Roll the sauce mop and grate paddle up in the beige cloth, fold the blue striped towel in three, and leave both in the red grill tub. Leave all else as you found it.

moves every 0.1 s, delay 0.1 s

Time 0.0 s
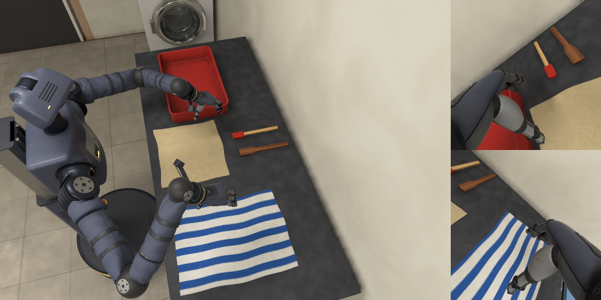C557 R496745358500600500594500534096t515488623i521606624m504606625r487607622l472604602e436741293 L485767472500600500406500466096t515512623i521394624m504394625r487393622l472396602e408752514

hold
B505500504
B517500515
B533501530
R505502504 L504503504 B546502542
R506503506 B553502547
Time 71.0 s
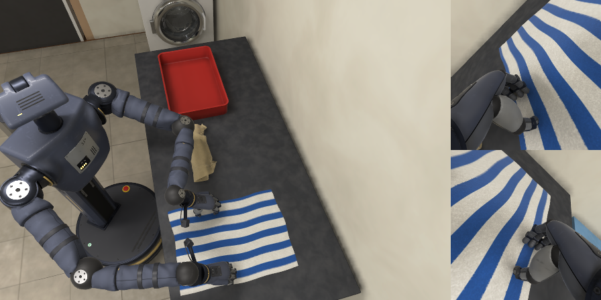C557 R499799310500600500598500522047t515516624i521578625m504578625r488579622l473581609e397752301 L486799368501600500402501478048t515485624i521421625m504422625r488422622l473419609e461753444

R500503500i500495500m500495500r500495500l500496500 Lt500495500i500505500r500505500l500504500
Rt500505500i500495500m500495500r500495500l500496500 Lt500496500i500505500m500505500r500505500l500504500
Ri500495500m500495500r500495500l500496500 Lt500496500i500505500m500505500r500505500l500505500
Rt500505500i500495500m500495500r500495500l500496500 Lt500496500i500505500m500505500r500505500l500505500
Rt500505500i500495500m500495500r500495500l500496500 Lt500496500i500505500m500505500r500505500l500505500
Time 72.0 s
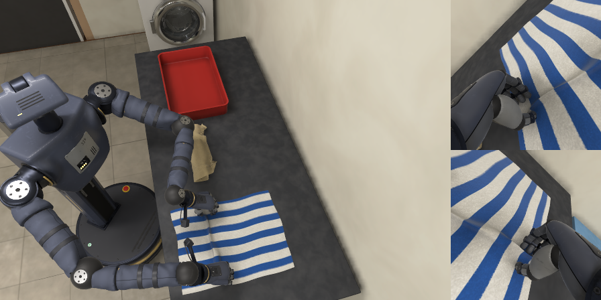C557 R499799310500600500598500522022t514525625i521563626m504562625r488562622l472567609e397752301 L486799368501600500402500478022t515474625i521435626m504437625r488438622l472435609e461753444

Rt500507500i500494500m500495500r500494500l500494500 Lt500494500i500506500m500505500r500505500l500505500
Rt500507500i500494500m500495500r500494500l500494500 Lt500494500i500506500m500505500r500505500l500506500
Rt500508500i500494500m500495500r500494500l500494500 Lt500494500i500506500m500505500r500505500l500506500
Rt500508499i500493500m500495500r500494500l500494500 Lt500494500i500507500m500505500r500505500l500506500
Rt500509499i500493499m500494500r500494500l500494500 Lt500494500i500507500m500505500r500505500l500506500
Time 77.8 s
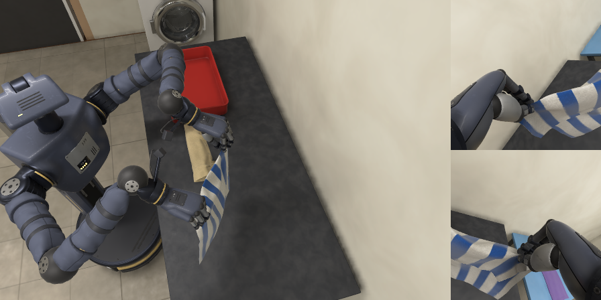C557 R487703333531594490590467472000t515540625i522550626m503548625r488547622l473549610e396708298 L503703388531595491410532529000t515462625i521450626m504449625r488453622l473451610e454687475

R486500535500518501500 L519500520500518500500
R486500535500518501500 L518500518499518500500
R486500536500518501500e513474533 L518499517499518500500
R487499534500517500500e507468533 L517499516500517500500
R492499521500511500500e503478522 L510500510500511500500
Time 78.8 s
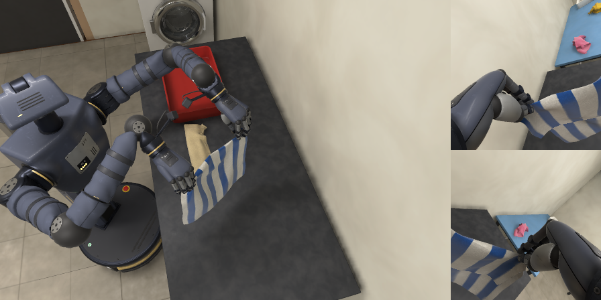C557 R478704354524595479572468439000t515540625i522550626m503548625r488547622l473549610e405693317 L515703398524595480428532562000t514462625i521450625m504448625r488453622l473451610e456700490

R500499503 L500500502
R500499502 L500500502
hold
hold
L500500500
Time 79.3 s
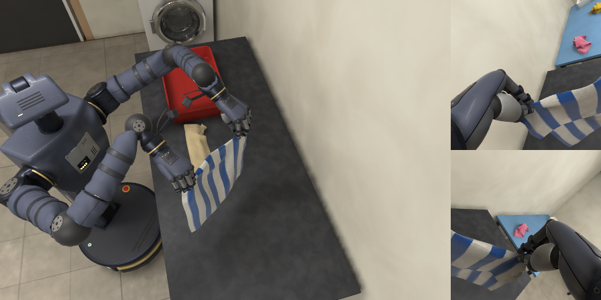C557 R478703355524595479572468439000t515540625i522550626m503548625r488547622l473549610e405693318 L515703399524595479428532562000t514462625i521450625m504448625r488453622l473451610e455700491

hold
hold
hold
hold
hold
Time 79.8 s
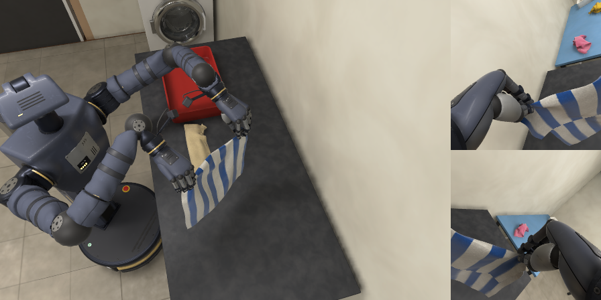C557 R478703355524595479572468439000t515540625i522550626m503548625r488547622l473549610e405693318 L515703399524595479428532561000t514462625i521450625m504448625r488453622l473451610e455700491

hold
hold
hold
hold
hold
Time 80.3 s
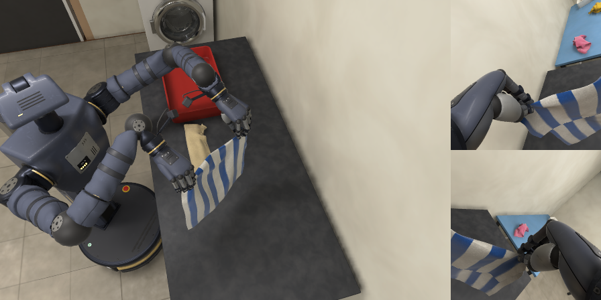C557 R478703355524595479572468439000t515540625i522550626m503548625r488547622l473549610e405693318 L515703399524595480428532561000t514462625i521450625m504448625r488453622l473451610e455700491

hold
B498500501
B491500505
B480500512
B468499519
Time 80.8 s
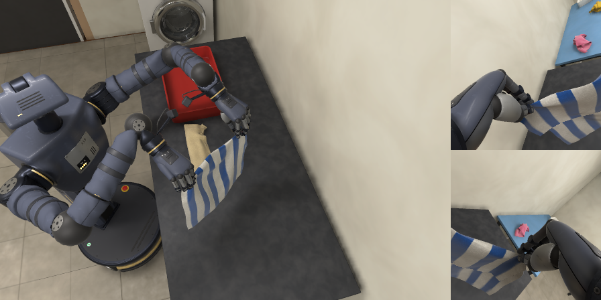C557 R476704358524595480573468440000t515540625i522550626m503548625r488547622l473549610e403693320 L513704403524595480427531560000t514462625i521450625m504448625r488453622l473451610e450700494

B457499525
R495497504 L495496504 B448499529
B441498532
R498499500 L498499500 B436498536
B435498537
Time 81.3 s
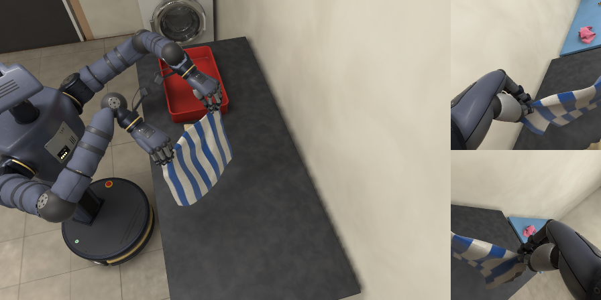C557 R454703384527595483580468449000t515540625i522550626m503548625r488547622l473549610e387693337 L485703433527595483420532551000t514462625i521450625m504448625r488453622l473451610e414700515

B436498537
B438498536
B443498532
B451499528
B460499522
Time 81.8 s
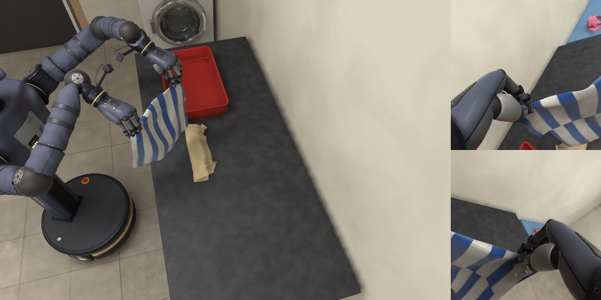C557 R429703407529595486585468459000t515540625i522550626m503548625r488547622l473549610e370693351 L454703459529595486415532542000t514462625i521450625m504448625r488453622l473451610e378700531

B471499517
R503502498 L503502498 B483500510
L504502498 B496500504
B507500510
B517500523
